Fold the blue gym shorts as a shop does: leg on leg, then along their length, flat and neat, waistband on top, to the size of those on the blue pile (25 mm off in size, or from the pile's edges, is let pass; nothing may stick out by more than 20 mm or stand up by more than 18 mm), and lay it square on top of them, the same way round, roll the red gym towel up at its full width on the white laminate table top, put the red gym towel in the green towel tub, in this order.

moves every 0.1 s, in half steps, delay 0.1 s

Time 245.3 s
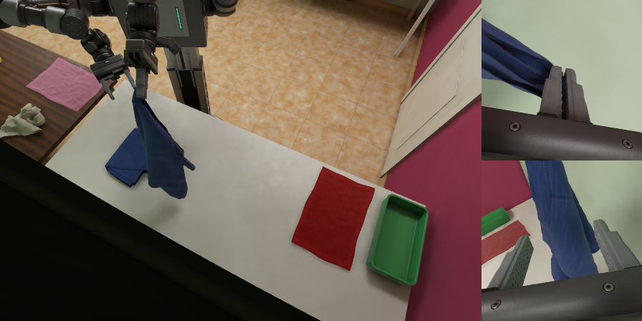C563 R399675403550526417415500448070e307626446 L431637366499540408504408460003e486599456

R499502498 L492498495497488525500
R501502497501504502500 L492500497498488522500
R499502498501504502500e527472503 L492498497497490520500
R499502498e525476503 L494498496496490517500
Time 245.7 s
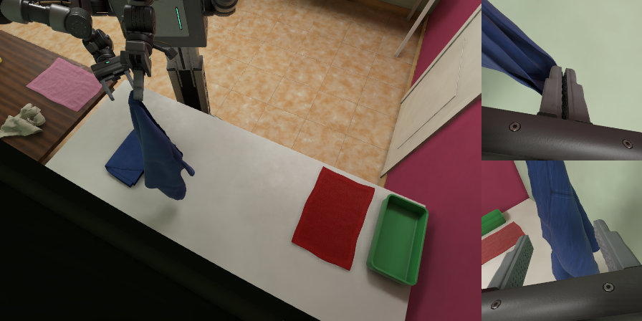C563 R399676402548526416413500451070e312621446 L429637365500538408521410463003e484601454

R500500500500502500500 L497498497497494510500
L498500501500498504500
hold
hold
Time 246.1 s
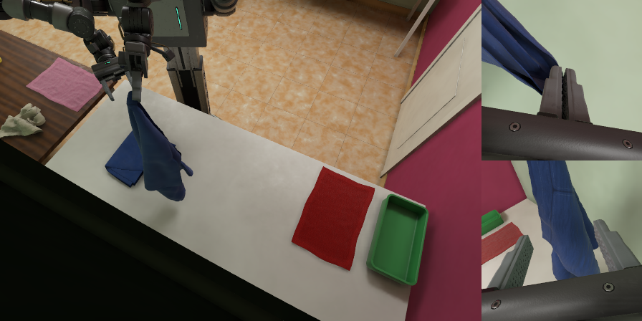C563 R399676402547526416413500451070e313619446 L429637364501537407527410464003e483601453

hold
hold
hold
hold
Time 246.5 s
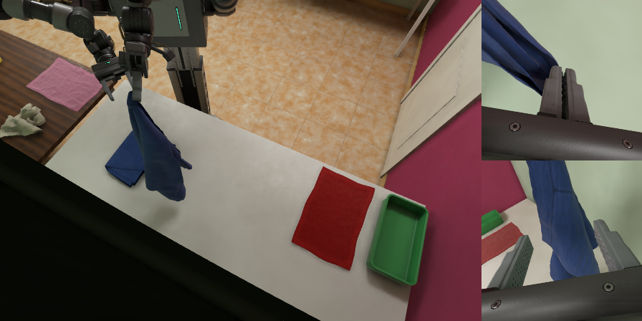C563 R399676402547526416413500451070e313619446 L429637364501538407526411464003e483601453

hold
hold
hold
hold
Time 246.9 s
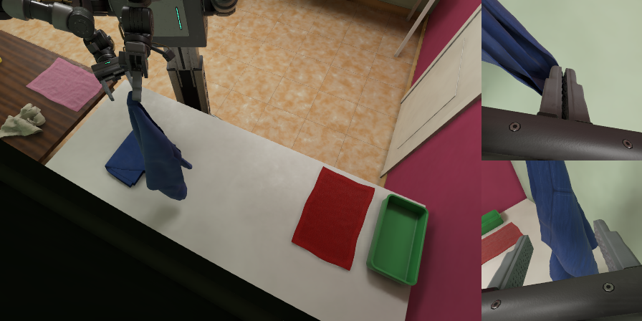C563 R399676402547526416413500451070e313619446 L429637364501538407526411464003e483601453

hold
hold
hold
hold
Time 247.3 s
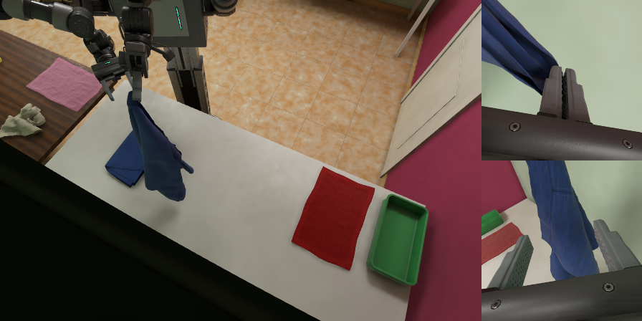C563 R399676402547526416413500451070e313619446 L429637364501537407526410464003e483601453

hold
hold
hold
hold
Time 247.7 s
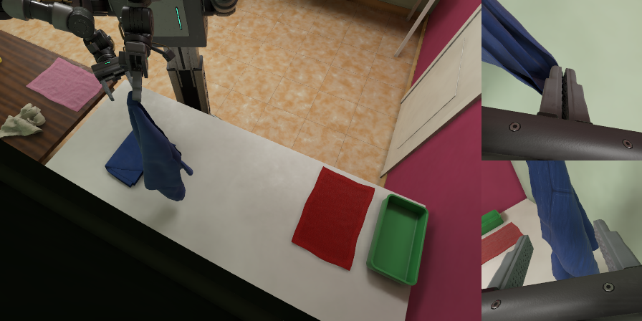C563 R399676402547526416413500451070e313619446 L429637364501538407526410464003e483601453

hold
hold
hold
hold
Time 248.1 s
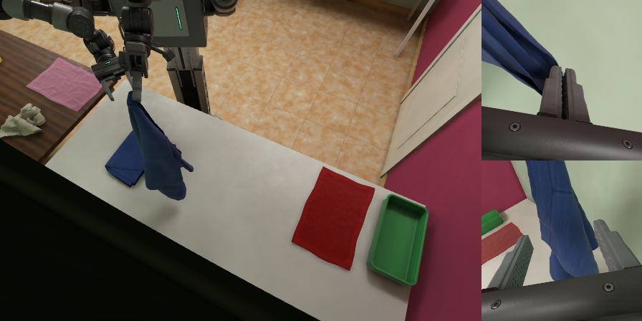C563 R399676402547526416413500451070e313619446 L429637364501538407526410464003e483601453

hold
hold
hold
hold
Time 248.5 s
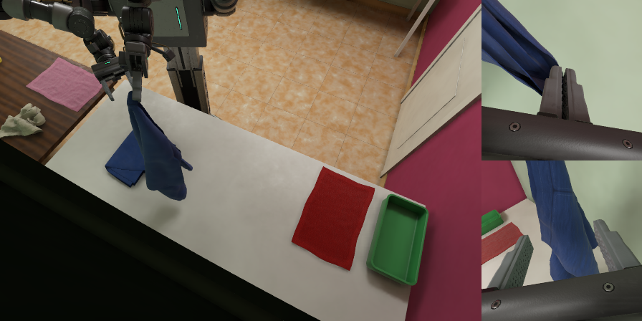C563 R399676402547526416413500451070e313619446 L429637364501537407526410464003e483601453

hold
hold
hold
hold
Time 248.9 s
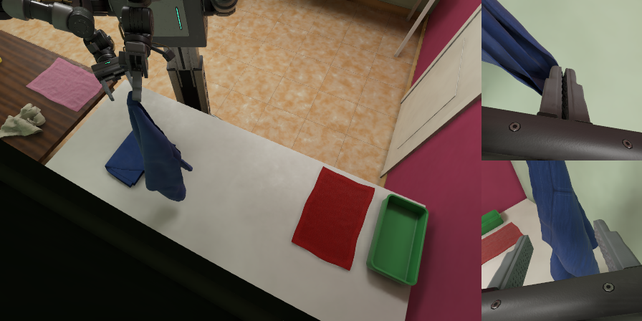C563 R399676402547526416413500451070e313619446 L429637364501538407526410464003e483601453

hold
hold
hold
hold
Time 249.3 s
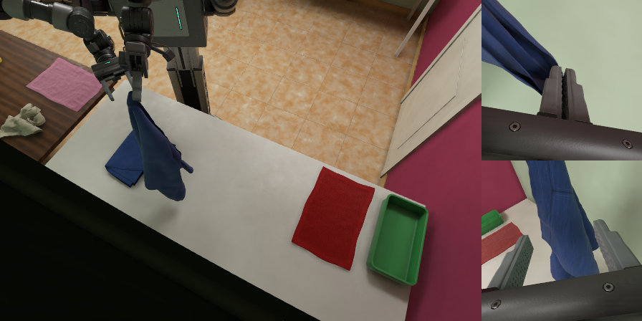C563 R399676402547526416413500451070e313619446 L429637364501538407526410464003e483601453

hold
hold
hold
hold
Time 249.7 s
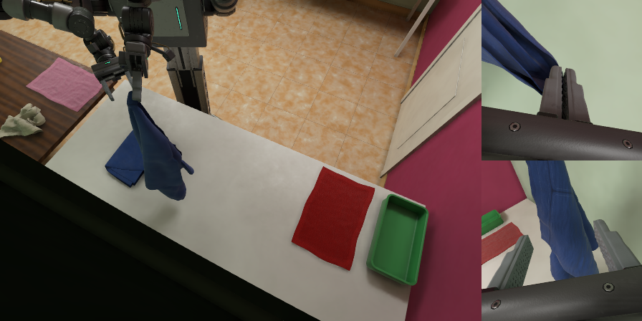C563 R399676402547526416413500451070e313619446 L429637364501538407526410464003e483601453

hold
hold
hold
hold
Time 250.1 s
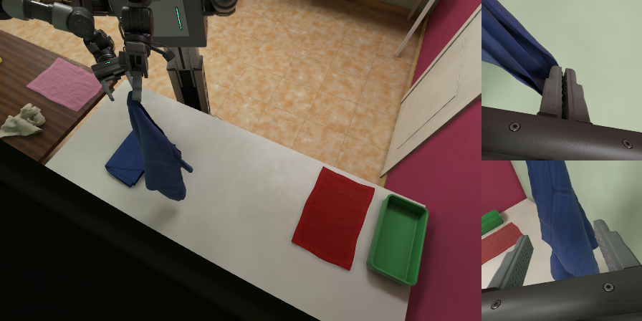C563 R399676402547526416413500451070e313619446 L429637364501538407526410464003e483601453

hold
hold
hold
L501498502501496504500
L501500504505494507500
